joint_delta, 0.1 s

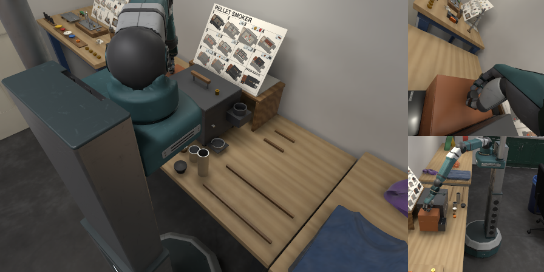R joints -43 83 57 1 -4, 572 502 959, 5 0 -100, 69 72 3, 21, tips 15 28 124, 21 63 126, 3 64 125. Torso joints 923. Base. Camera -205 -395 1658, 54 47 -70, 66 -75 1

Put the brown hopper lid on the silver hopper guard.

R500501500500499513t500490499i500514499m500512500 B500500500
